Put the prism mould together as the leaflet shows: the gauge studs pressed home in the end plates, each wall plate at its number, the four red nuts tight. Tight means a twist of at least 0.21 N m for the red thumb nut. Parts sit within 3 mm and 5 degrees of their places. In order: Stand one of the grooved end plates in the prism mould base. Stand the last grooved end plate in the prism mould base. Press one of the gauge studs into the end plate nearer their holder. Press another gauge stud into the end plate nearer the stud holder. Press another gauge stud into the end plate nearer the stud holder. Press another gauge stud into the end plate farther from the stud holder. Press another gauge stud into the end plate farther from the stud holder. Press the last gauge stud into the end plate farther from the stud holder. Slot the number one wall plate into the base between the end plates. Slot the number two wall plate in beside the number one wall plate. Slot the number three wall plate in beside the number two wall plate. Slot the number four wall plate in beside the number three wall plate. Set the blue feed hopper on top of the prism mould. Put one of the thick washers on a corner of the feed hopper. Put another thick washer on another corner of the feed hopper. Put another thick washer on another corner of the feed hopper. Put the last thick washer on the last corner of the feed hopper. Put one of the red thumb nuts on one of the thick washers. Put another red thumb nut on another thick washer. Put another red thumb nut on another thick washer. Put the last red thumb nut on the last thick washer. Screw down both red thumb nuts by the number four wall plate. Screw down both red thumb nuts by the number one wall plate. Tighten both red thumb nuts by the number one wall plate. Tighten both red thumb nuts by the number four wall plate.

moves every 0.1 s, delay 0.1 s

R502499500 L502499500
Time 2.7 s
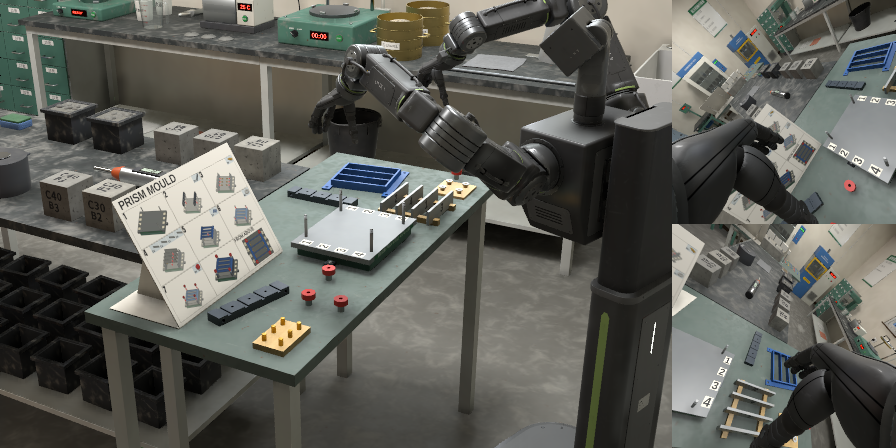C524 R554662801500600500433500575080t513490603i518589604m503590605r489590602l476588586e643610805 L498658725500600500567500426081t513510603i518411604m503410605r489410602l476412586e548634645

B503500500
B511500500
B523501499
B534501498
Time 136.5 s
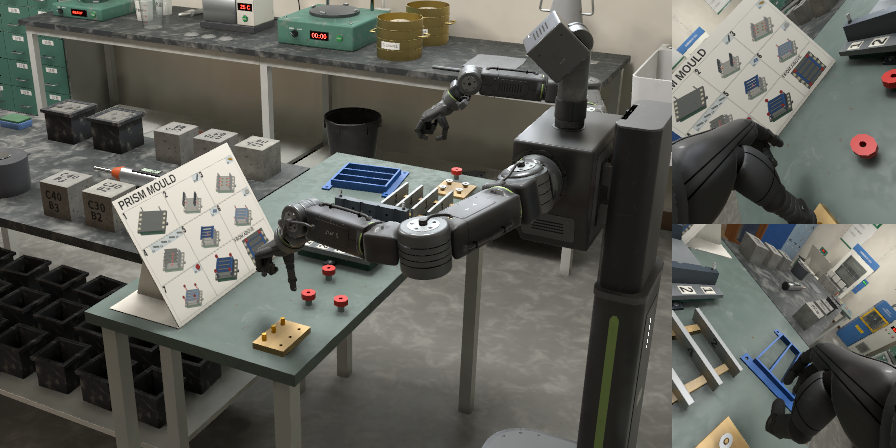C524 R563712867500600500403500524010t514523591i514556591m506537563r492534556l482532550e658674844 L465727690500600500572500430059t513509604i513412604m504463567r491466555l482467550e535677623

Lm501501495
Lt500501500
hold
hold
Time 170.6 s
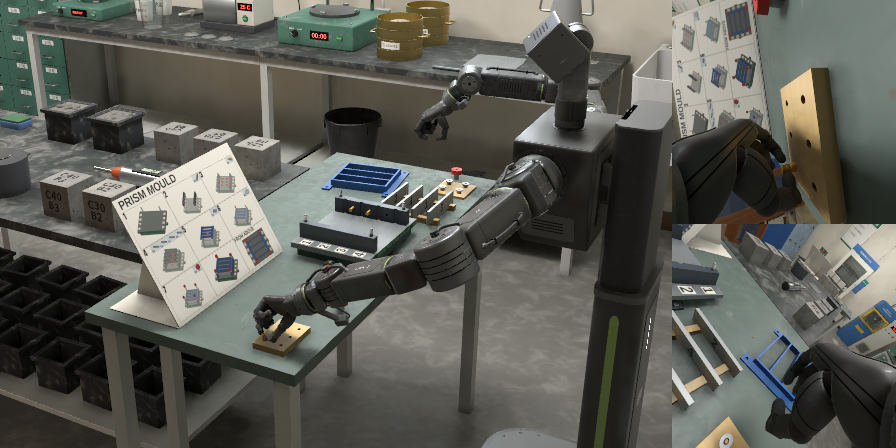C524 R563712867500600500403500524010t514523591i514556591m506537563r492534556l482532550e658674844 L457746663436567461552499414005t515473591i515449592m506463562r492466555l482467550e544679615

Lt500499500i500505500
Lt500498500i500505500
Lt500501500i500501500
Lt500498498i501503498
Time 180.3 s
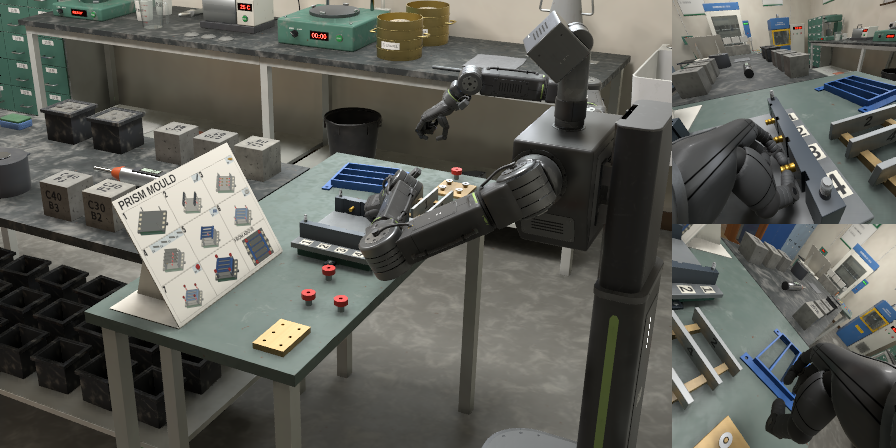C524 R564712868500600500403500524010t514523591i514556591m506537563r492534556l482532550e658674844 L527738793526583550589500454003t514472591i515452593m506462553r492464547l482465543e523709686

Lt500506500i499493499m500500501r500501501l500501501
Li499492499m500501505l500500502
Lt500502500i499494499m500500505r500502505l500502504
Lm500500505r500501504l500501502
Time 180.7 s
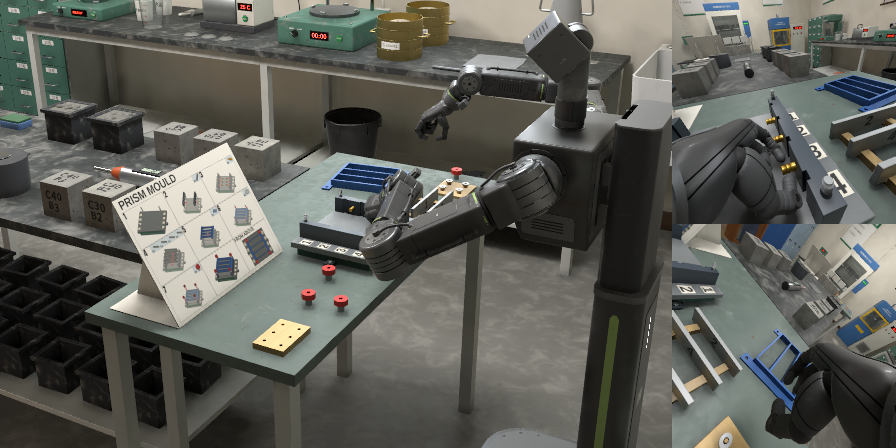C524 R564712868500600500403500524010t514523591i514556591m506537563r492534556l482532550e658674844 L527738793526583550589500454011t514478591i514444592m506463557r492465549l482465545e523710685

Lm500500505l501501504
Lr500500502l501501503
Ll500501503
Lr500500502
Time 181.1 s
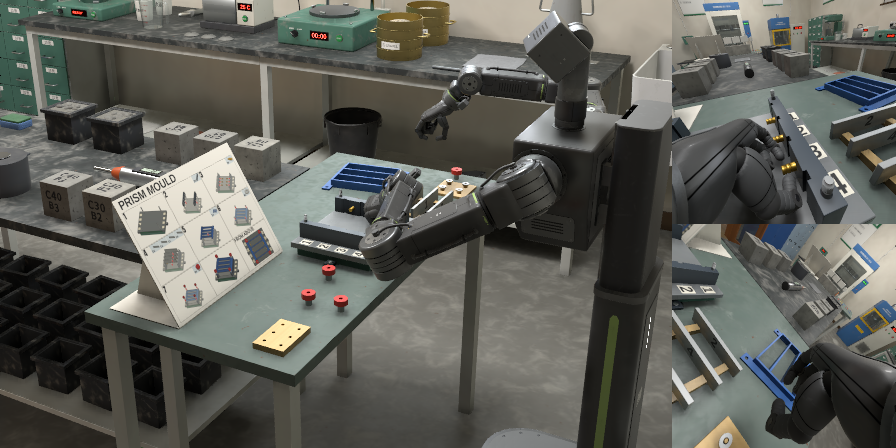C524 R564712868500600500403500524010t514523591i514556591m506537563r492534556l482532550e658674844 L527738793526583550589500454011t514477591i514444592m506463562r492466553l482467549e523710685

Lr500500502l500500501
hold
Lr500500502
L500496499
L500492498
L496485492
L491480483498501502500
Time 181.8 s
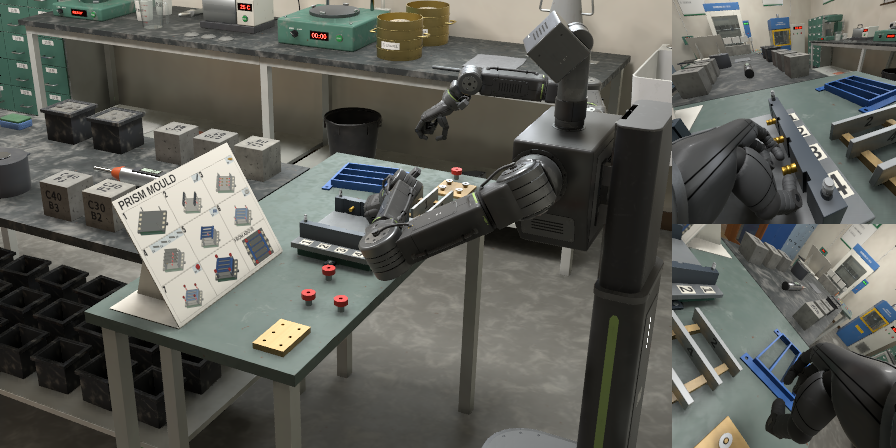C524 R564712868500600500403500524010t514523591i514556591m506537563r492534556l482532550e658674844 L527736793526583550589500454011t514477591i514444592m506463562r492466556l482467550e522709685

L483479470496502503500e488479475
L475481457494504504500e488475463
L468485447493505505500e490473452
L465487440492505506500e494473447
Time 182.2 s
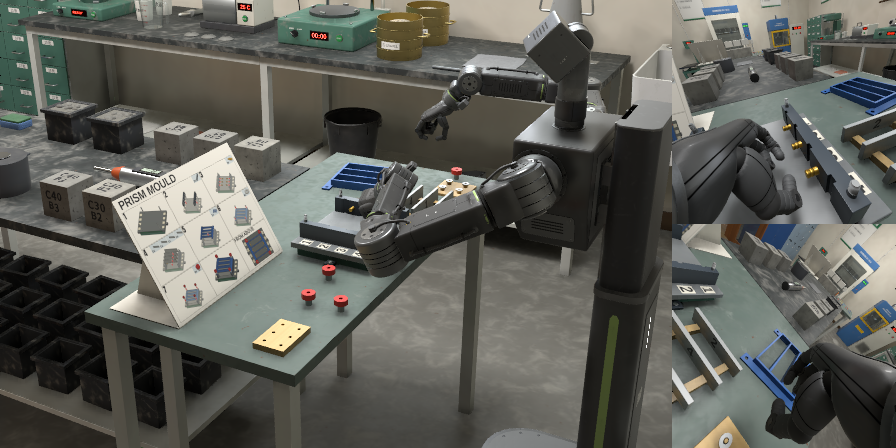C524 R564712868500600500403500524010t514523591i514556591m506537563r492534556l482532550e658674844 L521730783524586545587501451011t514477591i514444592m506463562r492466556l482467550e518702674

L463489438491505506500e498474445
L463492437491505506500e502474446
L463494437491505506500
L463496436491505506500
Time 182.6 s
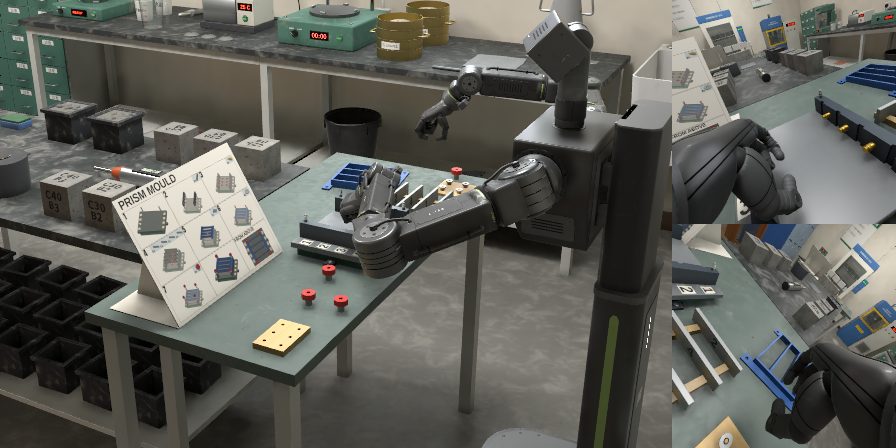C524 R564712867500600500403500524010t514523591i514556591m506537563r492534556l482532550e658674844 L508727763520591536584502446011t514477591i514444592m506463562r492466556l482467550e519693656

L463498436491505506500
L463499436491505506500
L462499436491505506500
L462499437491505506500
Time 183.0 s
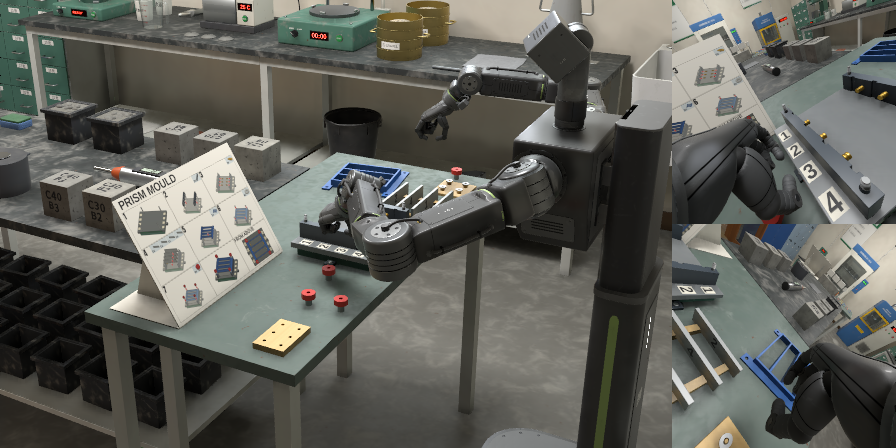C524 R564712867500600500403500524010t514523591i514556591m506537563r492534556l482532550e658674844 L496727741516595525581502441011t514477591i514444592m506463562r492466556l482467550e524687640

L463499437491505506500
L463499437491505507500
L463500437491505507500
L463501437491505507500
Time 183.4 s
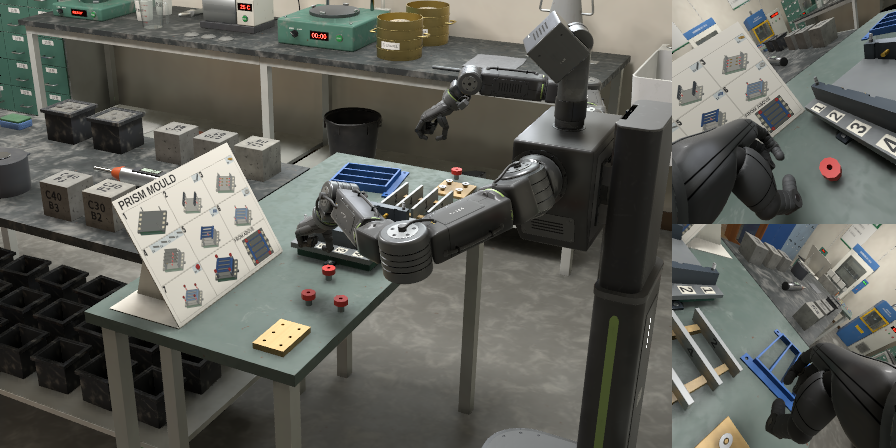C524 R564712867500600500403500524010t514523591i514556591m506537563r492534556l482532550e658674844 L483727720510598515577502436011t514477591i514444592m506463562r492466556l482467550e530682629

L464501438491504506500
L466501440491504506500
L470500448493504505500
L477500459494503504500
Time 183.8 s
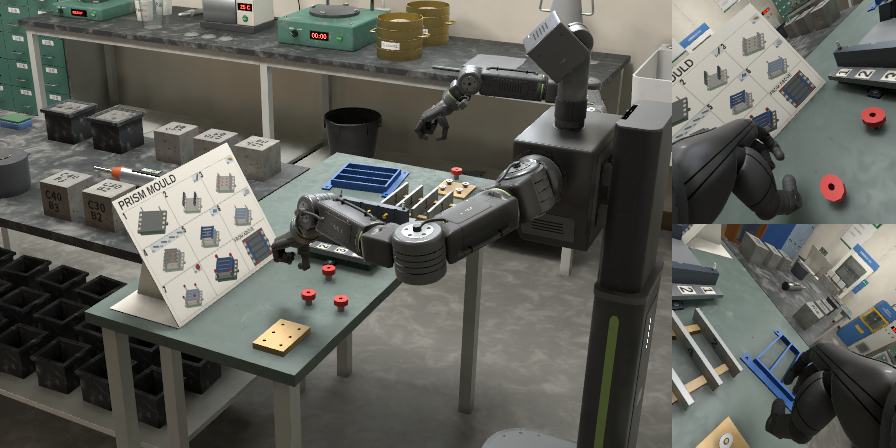C524 R563712867500600500403500524010t514523591i514556591m506537563r492534556l482532550e658674844 L471728700503600505574501432011t514477591i514444592m506463562r492466556l482467550e534680624

L485500473496502503500
hold
hold
L500499498
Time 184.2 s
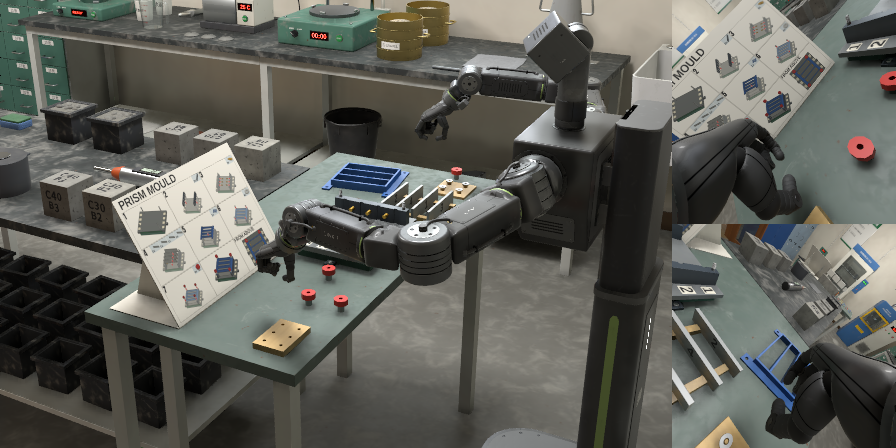C524 R563712867500600500403500524010t514523591i514556591m506537563r492534556l482532550e658674844 L465728691501600501572500431011t514477591i514444592m506463562r492466556l482467550e535679623

hold
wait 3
L501499501
hold
L502500501
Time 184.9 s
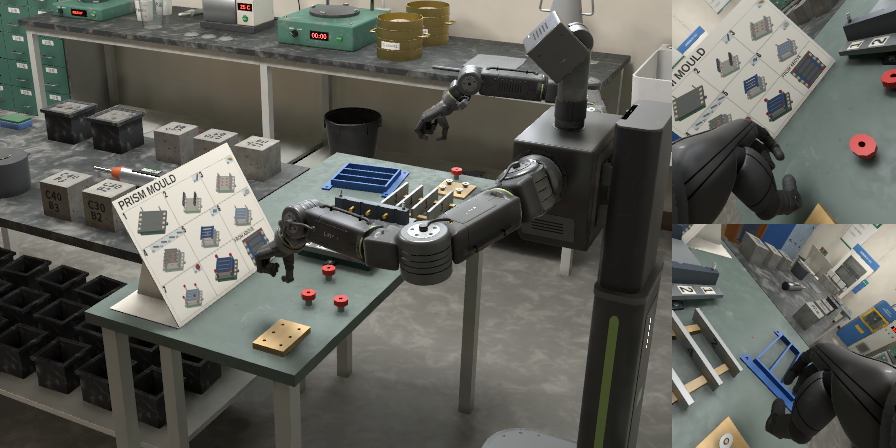C524 R563712867500600500403500524010t514523591i514556591m506537563r492534556l482532550e658674844 L465728691500600500572500431011t514477591i514444592m506463562r492466556l482467550e535679623

hold
hold
hold
Le498495501
R501496499 L500496499
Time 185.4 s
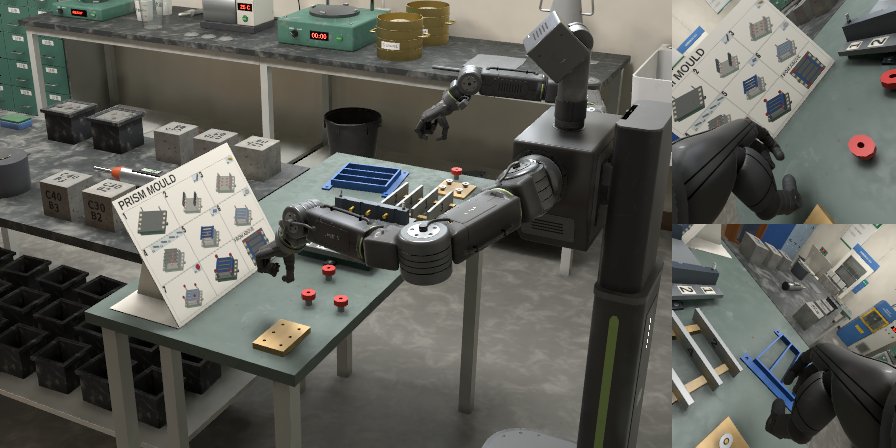C524 R563712867500600500403500524010t514523591i514556591m506537563r492534556l482532550e658674844 L465728691500600500572500431011t514477591i514444592m506463562r492466556l482467550e535679623

R501491499e499492500 L500490499e499490501
R501484500e499485500 L501484500e499485501
R501477500e499477500 L501477500e499478501
R501471500e498474500 L501471500e499474501
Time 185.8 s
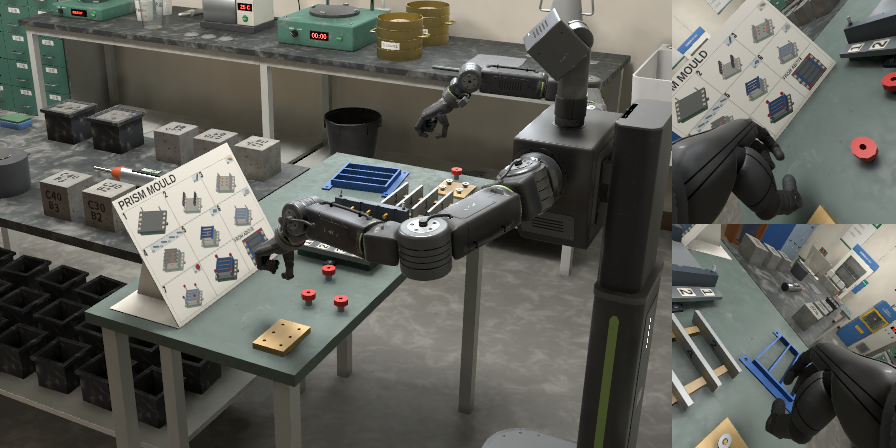C524 R563709867500600500403500524010t514523591i514556591m506537563r492534556l482532550e658670844 L465724691500600500572500431011t514477591i514444592m506463562r492466556l482467550e535674623

R501467499e498472500 L501467500e499473500
R501471499e498475500 L501471499e500476500
R501475499e498478500 L501475499e500478500
R501478499e498480500 L501477499e499479501
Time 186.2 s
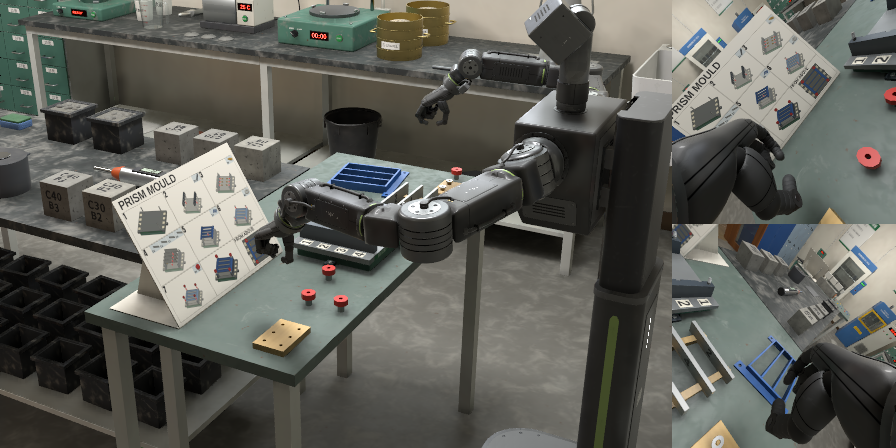C524 R564699867500600500403500524010t514523591i514556591m506537563r492534556l482532550e658661844 L465715691500600500572500431011t514477591i514444592m506463562r492466556l482467550e535666622

R501479500e498479500 L501479500e499479501
R501479500e498478500 L501479500e499479501
R501478500e498478500 L501478500e499479501
R501478499e499479500 L501478500e499479501
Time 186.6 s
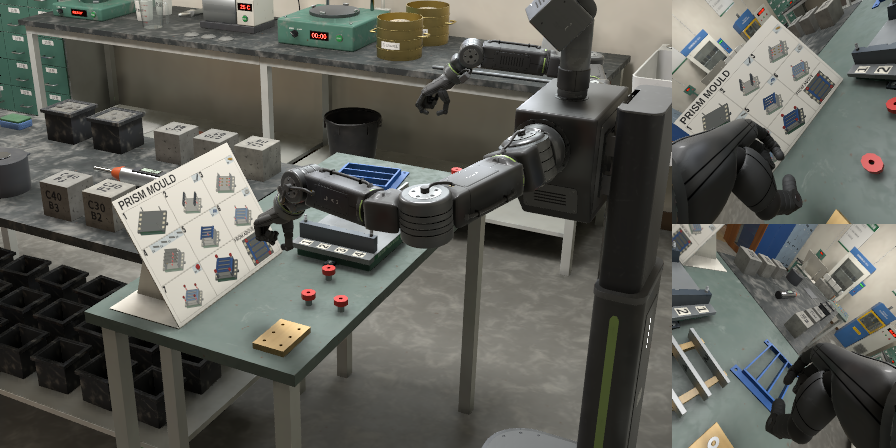C524 R563693867500600500403500524010t514523591i514556591m506537563r492534556l482532550e658656844 L465709691500600500572500431011t514477591i514444592m506463562r492466556l482467550e535661622

R501479499e499480500 L501479499e499480501
R501480499e499480500 L501480499e499480501
R501479500e498480500 L501479499e499480501
R501479500e498480500 L501479500e499480501
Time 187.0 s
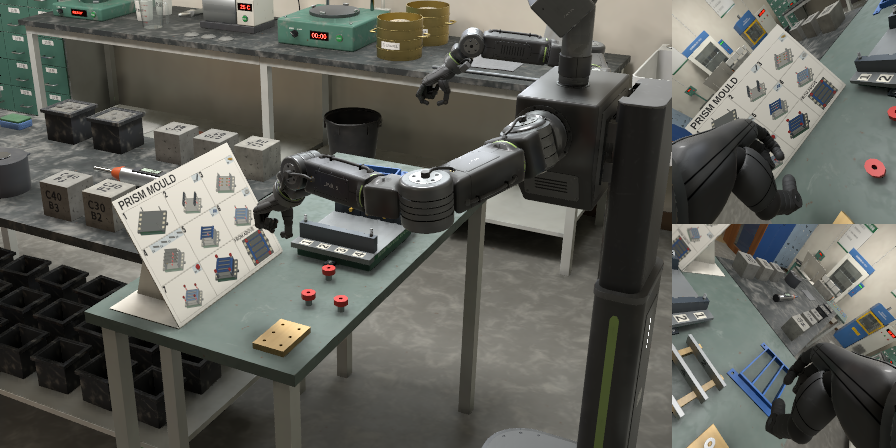C524 R563686867500600500403500524010t514523591i514556591m506537563r492534556l482532550e658649844 L465702691500600500572500431011t514477591i514444592m506463562r492466556l482467550e535654622

R501479499e498480500 L501479500e499480501
R501479499e498480500 L501479500e499480501
R501479499e499480500 L501479500e499480501
R501479500e498480500 L501479499e499481501
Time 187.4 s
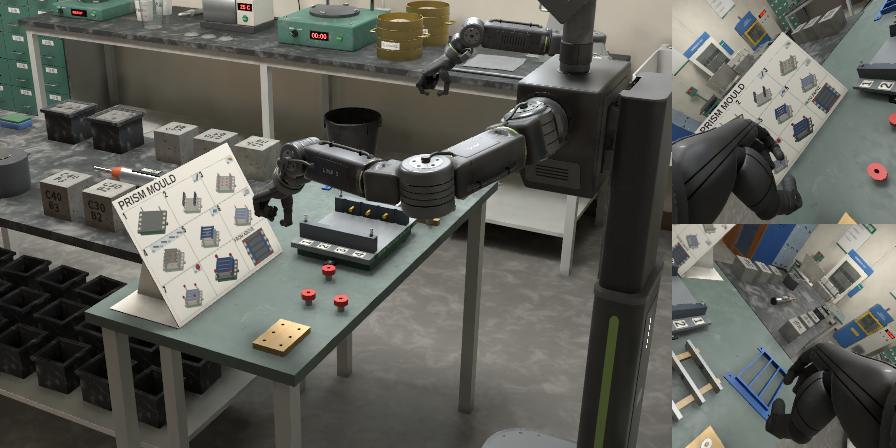C524 R563678867500600500403500524010t514523591i514556591m506537563r492534556l482532550e658640844 L465694691500600500572500431011t514477591i514444592m506463562r492466556l482467550e535645623

R501480500e498481500 L501480499e499481501
R501480499e498481500 L501480499e500481501
R501478499e499478500 L501478500e499479501
R501478499e499476500 L501478500e499477501
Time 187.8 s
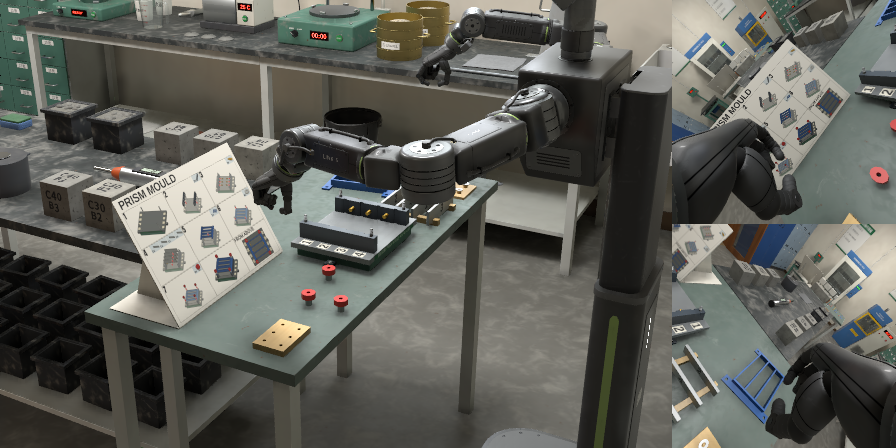C524 R563672867500600500403500524010t514523591i514556591m506537563r492534556l482532550e658634844 L465687691500600500572500431011t514477591i514444592m506463562r492466556l482467550e535639622

R501480500e499476500 L501480500e499477501
R501486500e499482500 L501486499e499482501
hold
hold
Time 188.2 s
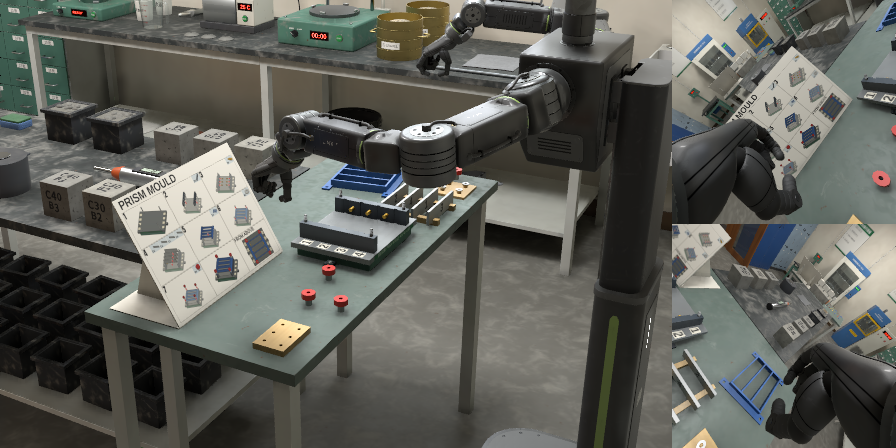C524 R563666867500600500403500524010t514523591i514556591m506537563r492534556l482532550e658627844 L465682691500600500572500431011t514477591i514444592m506463562r492466556l482467550e535632623

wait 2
Ri500501501
Rt500495506i500507508m499500508
Rt500484513i500519514m499507525
R501499499t500473512i502527511m499531539
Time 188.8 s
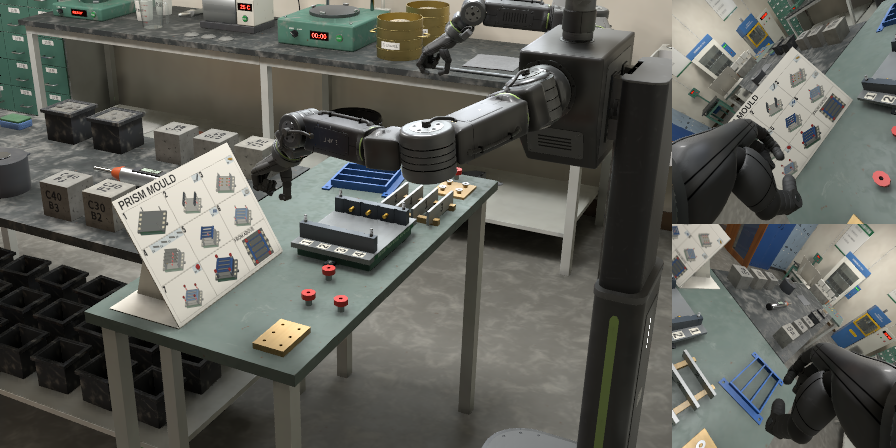C524 R563666867500600500403500524015t514520594i514561597m505536568r492534556l482532550e658627844 L465681691500600500572500431011t514477591i514444592m506463562r492466556l482467550e535632622

Rt499474506i504523504m501550532
Ri503511500m501544516
Rt499492499i504505499m501523502
Rt499496499m500509499
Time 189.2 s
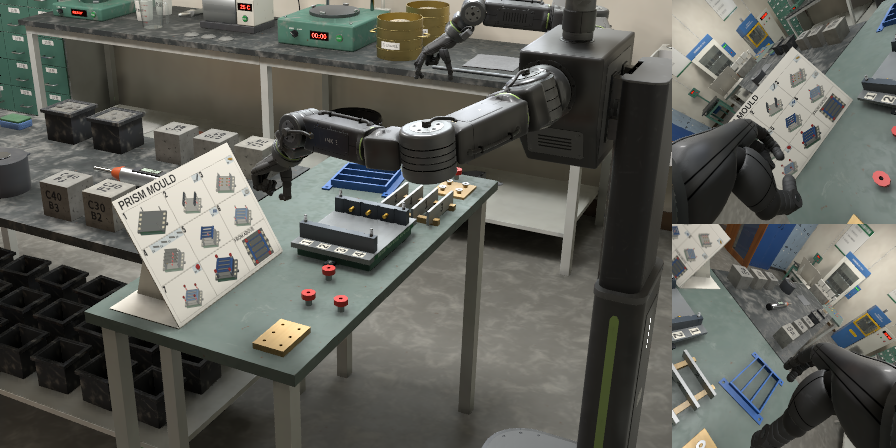C524 R563666867500600500403500524080t513492604i518588605m505584605r492534556l482532550e658627844 L465681691500600500572500431011t514477591i514444592m506463562r492466556l482467550e535632623

Rm500504500
hold
hold
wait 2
R500506496500501500500t500507501i500498500m500498500
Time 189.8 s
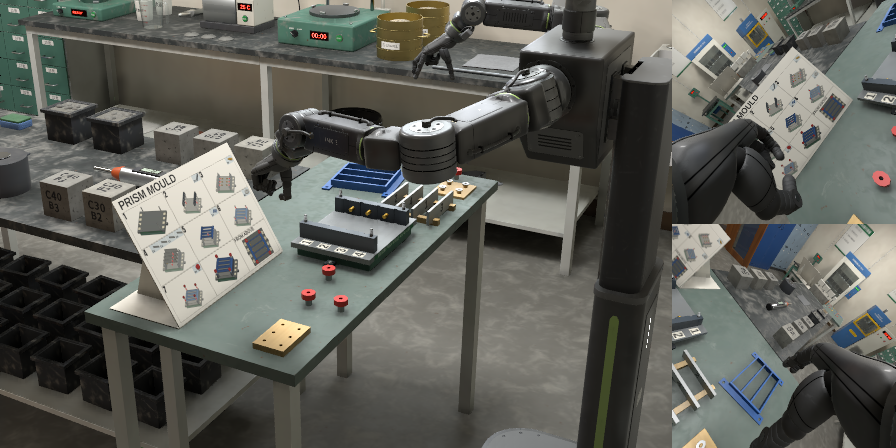C524 R563666867500600500403500524080t513490603i520588605m505590605r492534556l482532550e658627844 L465681691500600500572500431011t514477591i514444592m506463562r492466556l482467550e535632623

R499515491500502500500t500513501i500492500m500492500
R498530483500503500500t500516501i500489500m500488500
R497543476500505500500t500514500i500491499m500488500
R496553470500506500500t500513500i500490500m500488500
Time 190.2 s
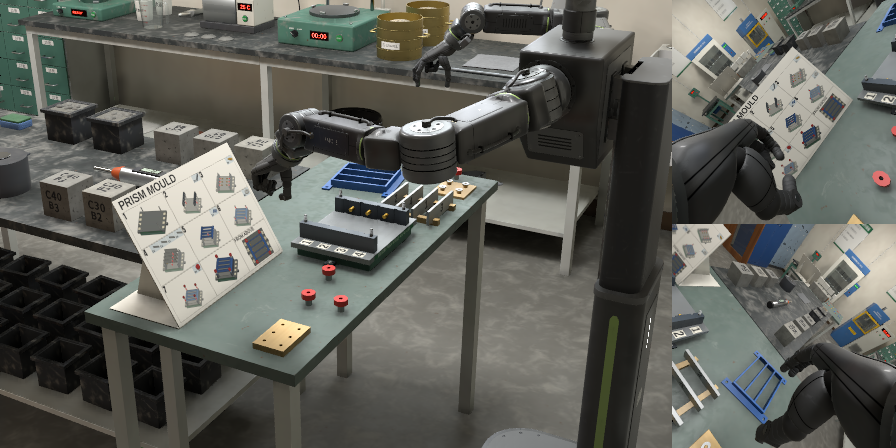C524 R562674863500600500404500528059t513506604i520576605m505578605r492534556l482532550e659629844 L465681691500600500572500431011t514477591i514444592m506463562r492466556l482467550e535632623

R495559467500506500500t500514500i500488500m500488500
R495561466500506501500t500510500i500488500m500488500
R495562465500507501500t500505500i500488500m500488500
R495562465500507501500t500503500i500495500m500490500
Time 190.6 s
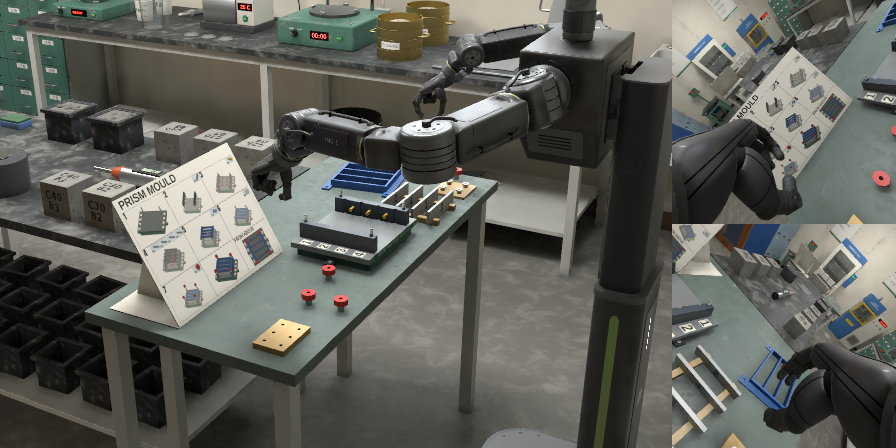C524 R560694852500600500406500535032t513518604i520562605m505563605r492534556l482532550e656634844 L465681691500600500572500431011t514477591i514444592m506463562r492466556l482467550e535632623

R495562464500507501500t500502500i500495500m500495500
R495562465500507500500t500503500i500497500m500497500
R494562465500507500500t500503499m500498499
R494560467500507500500t501515496i499492498m500492497r500500498l501501499e473531495
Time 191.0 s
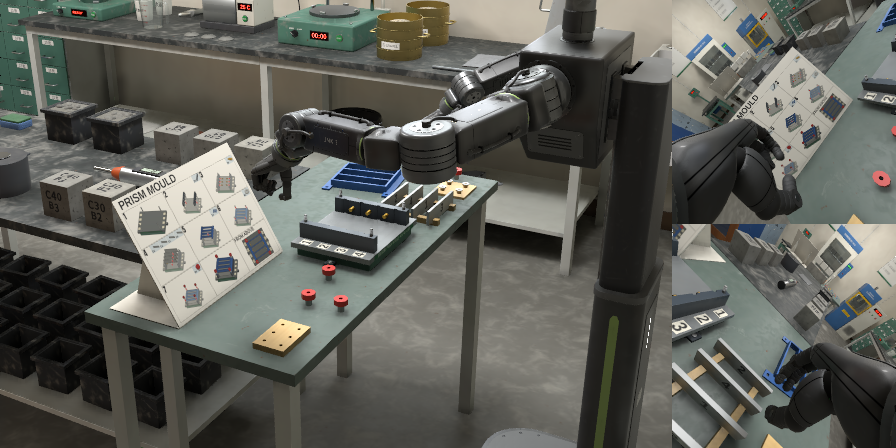C524 R558715841501600500409500542023t513521604i520557605m505557605r492534556l482532550e649643844 L465681691500600500572500431011t514477591i514444592m506463562r492466556l482467550e535632623

R495556469500506501500t500502500i500498500m500499500r500500499l501500500
R497545475500505501500t501510498i499494499m500495499r500500498l500500499
R498532481t499493502i501504501m500504502r500500501l500500501
R500518489500502500500m500503501
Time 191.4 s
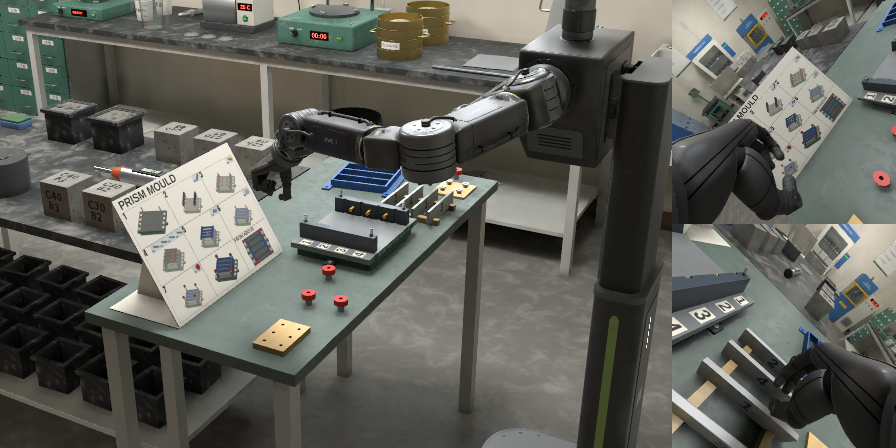C524 R556732832500600500412500548011t513529603i519552605m505553604r492534554l482533549e641652841 L465681691500600500572500431011t514477591i514444592m506463562r492466556l482467550e535632623

hold
R501502499i500501500
hold
hold
R500504499
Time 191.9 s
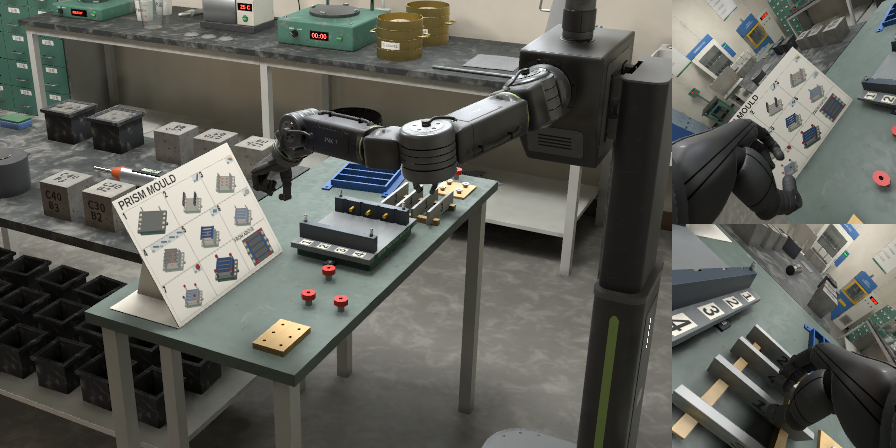C524 R556734831500600500413500549022t512522604i520556605m505557605r492534555l482533550e640654841 L465681691500600500572500431011t514477591i514444592m506463562r492466556l482467550e535632623

R500509499500500501500
R500515499
R501518500t501503500i500497500m500497500
R501517500t501506500i500495500m500495500
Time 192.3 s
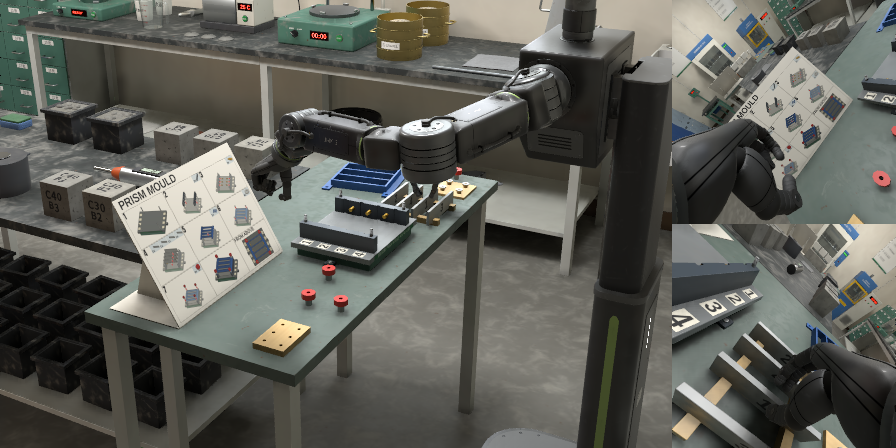C524 R556738831500600500413500549021t512522604i520556605m505556605r492534555l482533550e639656840 L465681691500600500572500431011t514477591i514444592m506463562r492466556l482467550e535632623

R501514500i500495500m500495500
Rt500505500i500495500m500495500
Rt500504500i500495500m500495500
Rt500504500i500495500m500495500
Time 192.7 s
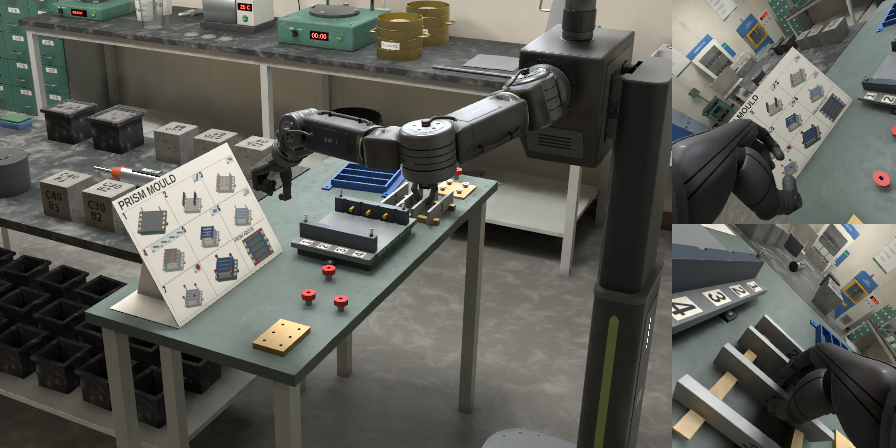C524 R556742831500600500413500549008t513529605i520549605m505549605r492534555l482533550e639658839 L465681691500600500572500431011t514477591i514444592m506463562r492466556l482467550e535632623

Rt500505500i500495500m500495500
Rt500502499i500499499m500499499
Rt501509497i499496498m500496498r500500499l500500499
Rt501516494i498493497m499493496r500500497l500500498
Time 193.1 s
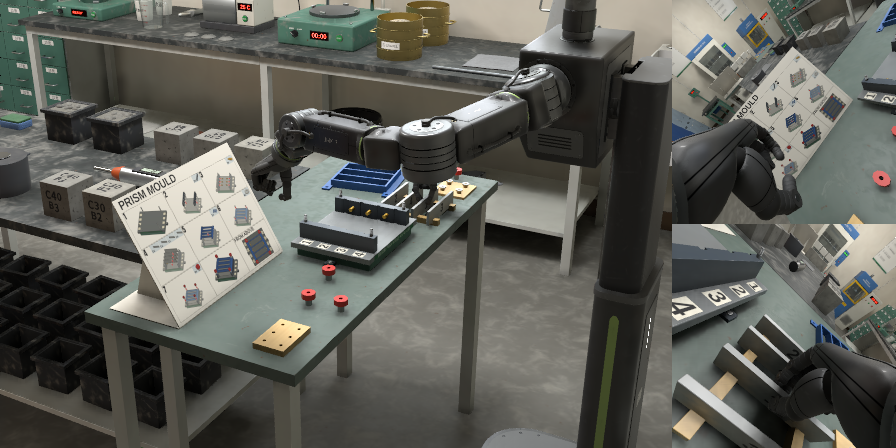C524 R556742831500600500413500549005t513530605i520548605m506548605r492534555l482533550e639658839 L465681691500600500572500431011t514477591i514444592m506463562r492466556l482467550e535632623

Rt502519492i498490496m499491495l501500498
Rl501500498
Rm500491495r500500498l501500498
Rr500500498
Rm499491496r500500498l500500498
R501499500
